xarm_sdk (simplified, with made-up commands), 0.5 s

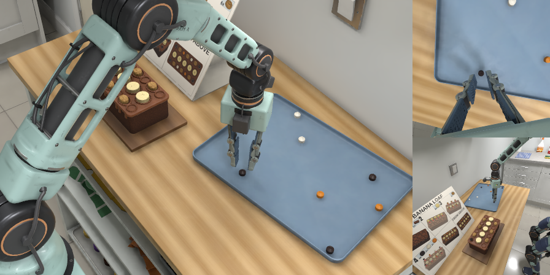R 538 55 56, 0 0 -100, 59 -81 0, 26. Base. Camera -61 -625 1066, 41 56 -72, 81 -59 0
arm.set_servo_cartesian([538.5, 55.1, 56.2, 179.8, 0.0, 36.3])
arm.set_gripper_position(160)
base.move(0.0, 0.0, 0.0)

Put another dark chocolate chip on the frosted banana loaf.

arm.set_servo_cartesian([538.4, 54.9, 30.7, 179.8, 0.0, 36.3])
base.move(0.0, -0.1, 0.0)
